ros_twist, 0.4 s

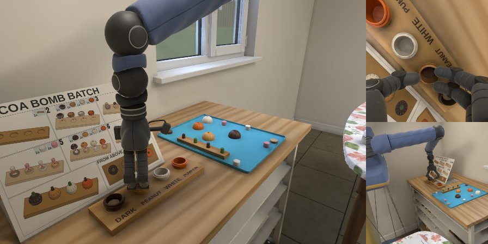R 654 250 50, 1 0 -100, -86 50 -1, 24, tips 0 -24 159, 15 23 161, -15 23 160. Base. Camera 173 450 415, 76 -54 -37, -58 -81 -1

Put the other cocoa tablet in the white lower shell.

twist: {linear: {x: 0.043, y: -0.161, z: 0.050}, angular: {x: 0.00, y: 0.01, z: -0.58}}
gripper: {position: 0.022}
thumb: {thumb_x: 0.000, thumb_y: 0.000, thumb_z: 0.000}
index: {index_x: 0.000, index_y: 0.000, index_z: 0.000}
middle: {middle_x: 0.000, middle_y: 0.000, middle_z: 0.000}
cmd_vel: {linear: {x: 0.000, y: 0.000}, angular: {z: 0.000}}
